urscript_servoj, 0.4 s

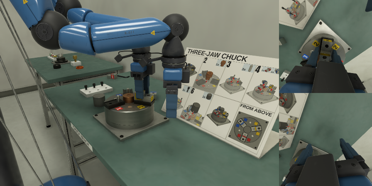R joints 15 17 79 0 -95 13, 524 -334 143, 0 0 -100, -47 -88 0, 94. L joints -42 36 45 0 -81 2, 486 -155 127, 0 0 -100, -65 -76 0, 45. Torso joints 845. Base. Camera 276 -839 398, 26 90 -35, 96 -29 -3
servoj([0.2614, 0.2891, 1.3793, -0.0001, -1.6658, 0.2275]) # right
rq_move(0) # right
servoj([-0.7411, 0.6233, 0.7915, -0.0038, -1.4149, 0.0295]) # left
rq_move(133) # left
set_torso([0.845])
set_base([0.000, 0.000, 0.0000])

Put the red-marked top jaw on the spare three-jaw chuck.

servoj([0.2602, 0.2884, 1.3813, -0.0006, -1.6668, 0.2285]) # right
servoj([-0.7201, 0.5493, 1.0146, -0.0033, -1.5639, 0.0079]) # left
rq_move(103) # left
set_base([0.000, 0.000, 0.0003])
